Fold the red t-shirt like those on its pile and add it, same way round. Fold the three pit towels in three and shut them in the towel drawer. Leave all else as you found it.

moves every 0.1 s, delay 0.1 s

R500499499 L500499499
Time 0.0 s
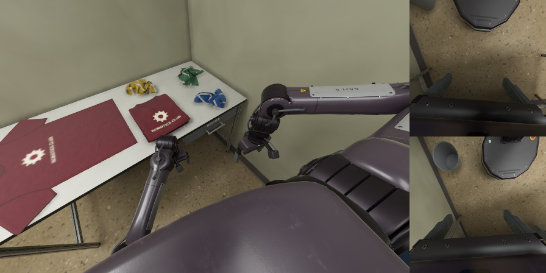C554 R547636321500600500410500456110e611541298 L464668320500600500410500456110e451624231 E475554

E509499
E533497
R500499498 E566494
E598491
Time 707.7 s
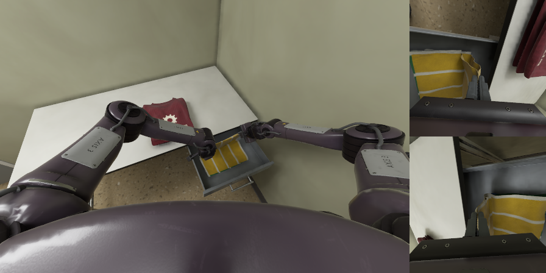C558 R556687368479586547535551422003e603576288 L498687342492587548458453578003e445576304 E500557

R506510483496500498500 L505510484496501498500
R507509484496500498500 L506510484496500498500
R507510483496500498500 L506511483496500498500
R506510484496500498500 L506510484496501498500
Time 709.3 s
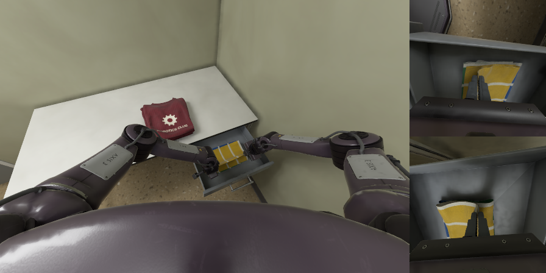C558 R567710344490597522540524412003e598584287 L509711317504597525458479588003e450592296 E500557

hold
L499499499
hold
hold
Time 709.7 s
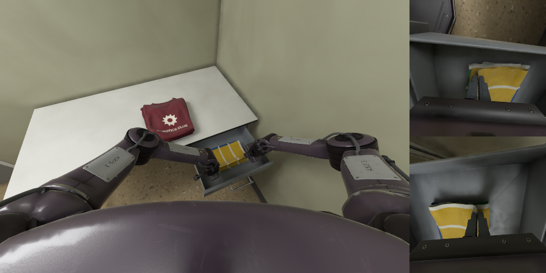C558 R568712342491597521540523411003e598585287 L509712316504597523457481588003e450593296 E500557

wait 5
R499499498499501500500 L499500498500501499500
R498499497499501500510 L499500497499501499511
R498499497 L499499498
R500498497500500500519 L499498498500500500519
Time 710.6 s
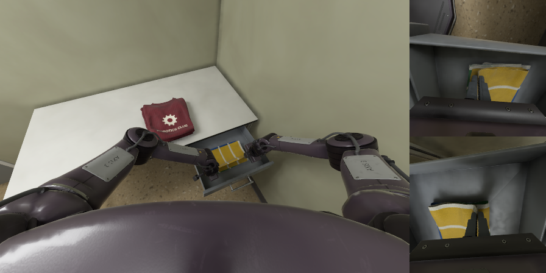C558 R567712342491598520539522411003e598585287 L509712316505597523458481589003e449593296 E500557

R500497498 L500497498
R500497499 L500497498500500500522
R500496498 L500496498
R500495497 L500496497
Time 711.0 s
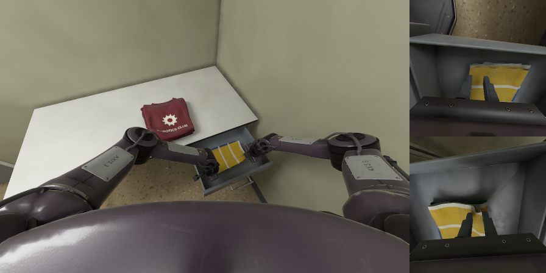C558 R568711342491598520539522411022e599584287 L509711315505597523458482589025e449592296 E500557

R501495495 L500496495
R502496492500500500503 L501496493
R503495491 L503495491
R503494490 L504494490
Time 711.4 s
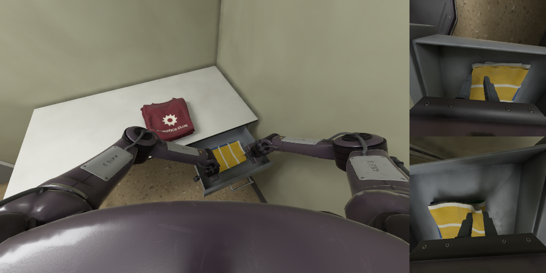C558 R568710339491598520539522411022e602582285 L510710313505597523458481589025e449592296 E500557

R503491491 L503492491
R502488492e508490498 L502489492
R501482495501500500500e509487499 L500483496501500500500
R499476498502500501500 L499476499503499501500
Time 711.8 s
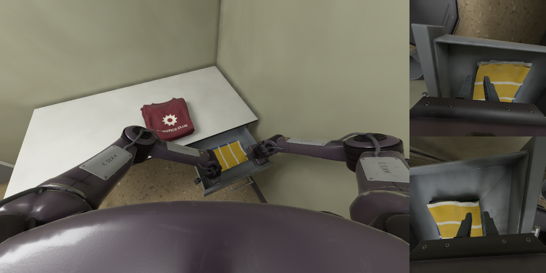C558 R570705336491597520540522411025e606578284 L512705310505597523458481589025e447590298 E500557

R498469502505500502500 L498468501505499502500e498485509
R497463504507500503500 L497463504507499503500e500483509
R497460505508500503500 L497461505508499504500e501486507
R497460505509500504500 L497461504508499504500e503487506
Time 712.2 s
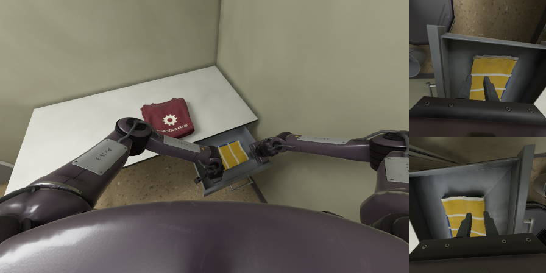C558 R569691337487595528538531413025e615569277 L511691311501595531457472586025e446584301 E500557

R497460504509500504500 L497461504509498504500e505488506
R497463504509500504500 L497463505510498504500e509491504
R497477503506500503500 L498477503
L499492500502500501500
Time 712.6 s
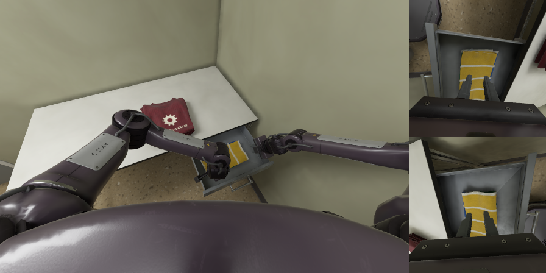C558 R568676339483590540536543417025e621564270 L510676313496591542457460581025e448580303 E500557

R498499500
hold
hold
R500499498
